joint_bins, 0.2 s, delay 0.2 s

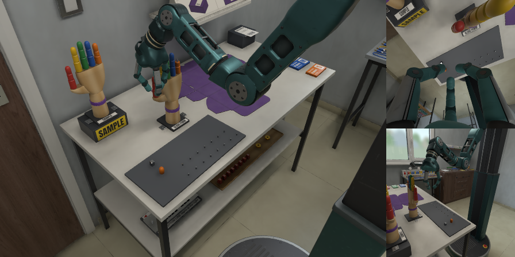R joints -8 23 98 18 -85 155, 539 103 253, 0 0 -100, -79 -62 0, 25, tips 0 -21 152, 18 10 152, -18 11 152. Torso joints 805. Base. Camera -147 542 790, 57 -49 -66, -66 -75 -1

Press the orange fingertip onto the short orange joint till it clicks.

114 111 124 121 152 135 44 128 128 128 128 128 128 128 128 128 128 128 128 128
